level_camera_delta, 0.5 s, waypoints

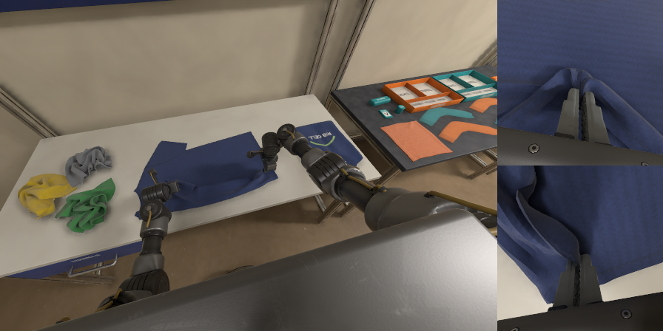R 88 757 519, -2 100 7, -26 -7 96, 3. L -374 756 425, -17 77 62, 96 0 26, 6. Base. Head -14 54. Camera 1601, 0 81 58, 100 0 0

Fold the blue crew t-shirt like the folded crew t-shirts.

R502490497503500501497 L502483493500500501501 B500500500
